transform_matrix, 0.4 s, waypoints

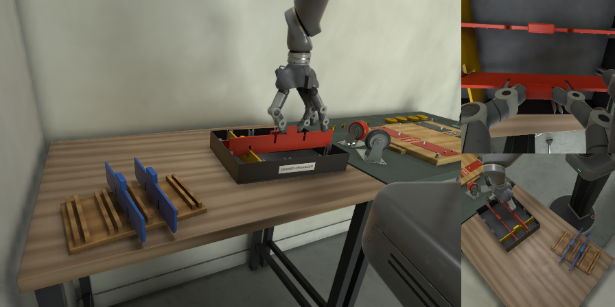R 657 76 126, 1 -5 -100, 21 -98 5, 31, tips 0 -27 175, 30 94 176, 0 27 178, -30 95 177. Camera -103 379 367, 91 -15 -40, -14 -99 7
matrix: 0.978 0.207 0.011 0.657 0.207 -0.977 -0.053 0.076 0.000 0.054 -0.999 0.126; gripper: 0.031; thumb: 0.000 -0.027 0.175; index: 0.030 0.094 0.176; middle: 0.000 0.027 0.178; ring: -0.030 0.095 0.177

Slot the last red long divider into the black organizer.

matrix: 0.978 0.207 0.009 0.657 0.207 -0.977 -0.053 0.074 -0.003 0.054 -0.999 0.104; gripper: 0.016; thumb: 0.000 -0.003 0.166; index: 0.030 0.095 0.176; middle: 0.000 -0.009 0.161
